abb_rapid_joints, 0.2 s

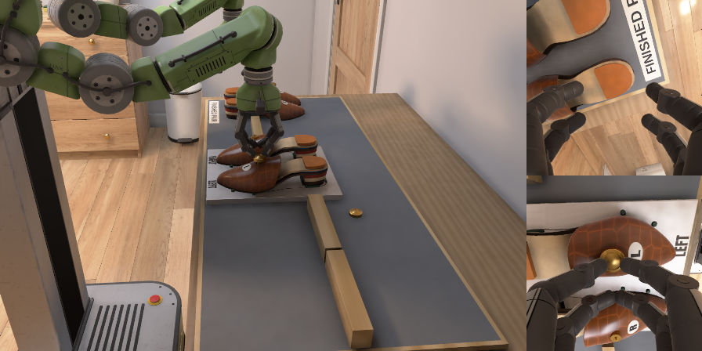R joints -12 -25 79 58 122 146 -47, 458 -119 107, 0 0 -100, -100 0 0, 11, tips 18 -14 146, 18 14 146, -18 7 144, -18 -6 143. L joints 32 -21 83 50 60 -148 6, 422 412 128, 0 0 -100, -93 38 0, 61, tips 19 38 146, 18 -38 146, -18 -39 147, -18 38 147. Torso joints 714. Base. Camera 384 -1086 565, 8 87 -48, 100 -8 1
T_ROB_R: MoveAbsJ [-11.5,-24.6,78.7,57.9,121.8,145.9,-47.0], vmax, fine, tool0;
T_ROB_R: g_MoveTo 11.1;
T_ROB_R: Set_thumb [18.1,-13.6,145.8];
T_ROB_R: Set_index [18.4,13.5,145.8];
T_ROB_R: Set_middle [-18.4,7.1,143.6];
T_ROB_R: Set_ring [-18.4,-6.1,143.5];
T_ROB_L: MoveAbsJ [32.0,-20.6,82.9,50.4,59.7,-147.7,5.7], vmax, fine, tool0;
T_ROB_L: g_MoveTo 60.9;
T_ROB_L: Set_thumb [18.8,38.4,146.3];
T_ROB_L: Set_index [18.4,-38.4,146.5];
T_ROB_L: Set_middle [-18.4,-38.5,146.6];
T_ROB_L: Set_ring [-18.4,38.2,146.7];
Set_torso [713.8];
Set_base [0.0,0.0,0.0];

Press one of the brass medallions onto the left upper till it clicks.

T_ROB_R: MoveAbsJ [-11.5,-24.5,78.5,57.9,121.8,145.8,-46.9], vmax, fine, tool0;
T_ROB_R: g_MoveTo 26.5;
T_ROB_R: Set_thumb [18.1,-22.6,146.8];
T_ROB_R: Set_index [18.4,22.5,146.8];
T_ROB_R: Set_middle [-18.4,23.1,146.6];
T_ROB_R: Set_ring [-18.4,-23.1,146.5];
T_ROB_L: MoveAbsJ [32.0,-20.6,82.8,50.4,59.6,-147.6,5.7], vmax, fine, tool0;
T_ROB_L: g_MoveTo 60.7;
T_ROB_L: Set_thumb [18.8,38.2,146.3];
T_ROB_L: Set_index [18.4,-38.8,146.5];
T_ROB_L: Set_middle [-18.4,-38.2,146.6];
T_ROB_L: Set_ring [-18.4,37.9,146.7];
Set_base [0.1,0.1,0.0];
